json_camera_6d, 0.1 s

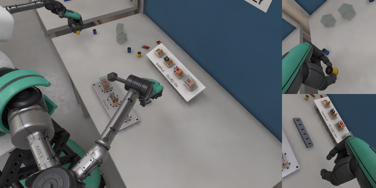R 20 23 840, -2 63 77, 43 -69 58, 14, tips 15 26 124, 15 67 126, 7 44 74, -10 40 66, -21 39 59. L -375 -378 1284, -2 63 77, -83 42 -37, 8, tips 15 -30 124, 15 -63 125, 7 -44 67, -10 -40 60, -21 -40 54. Base. Camera 846, 2 -63 -77
{"right": {"position": [0.020, 0.023, 0.840], "rotation": [-0.902, -0.347, 0.256, 0.430, -0.693, 0.579], "gripper": 0.014, "thumb": [0.015, 0.026, 0.124], "index": [0.015, 0.067, 0.126], "middle": [0.007, 0.044, 0.074], "ring": [-0.010, 0.040, 0.066], "little": [-0.021, 0.039, 0.059]}, "left": {"position": [-0.375, -0.378, 1.284], "rotation": [0.559, 0.649, -0.516, -0.829, 0.422, -0.368], "gripper": 0.008, "thumb": [0.015, -0.030, 0.124], "index": [0.015, -0.063, 0.125], "middle": [0.007, -0.044, 0.067], "ring": [-0.010, -0.040, 0.060], "little": [-0.021, -0.040, 0.054]}, "base": [0.000, 0.000, 0.000]}

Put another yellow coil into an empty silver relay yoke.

{"right": {"position": [0.020, 0.023, 0.840], "rotation": [-0.902, -0.347, 0.256, 0.430, -0.693, 0.579], "gripper": 0.014, "thumb": [0.015, 0.026, 0.124], "index": [0.015, 0.067, 0.126], "middle": [0.006, 0.044, 0.074], "ring": [-0.010, 0.040, 0.065], "little": [-0.021, 0.039, 0.059]}, "left": {"position": [-0.374, -0.404, 1.252], "rotation": [0.566, 0.645, -0.513, -0.824, 0.427, -0.372], "gripper": 0.000, "thumb": [0.015, -0.035, 0.123], "index": [0.016, -0.059, 0.124], "middle": [0.007, -0.044, 0.066], "ring": [-0.010, -0.040, 0.059], "little": [-0.021, -0.041, 0.053]}, "base": [0.000, 0.000, 0.000]}
